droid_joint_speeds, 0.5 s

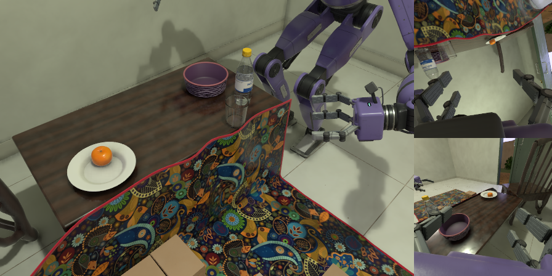R joints 9 29 57 111 113 -76 127, 436 -431 274, 75 61 -26, 56 -79 -25, 128. L joints 24 38 32 96 111 -73 95, 548 332 191, 54 -80 -25, 84 53 11, 128. Torso joints 168. Camera 1206 635 745, -50 -54 -68, -74 67 0

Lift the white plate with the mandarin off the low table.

[0.00, 0.00, 0.01, 0.01, 0.01, 0.00, 0.01, 0.00, -0.03, 0.05, -0.02, 0.02, 0.05, 0.05, -0.01, 0.00, -0.011]
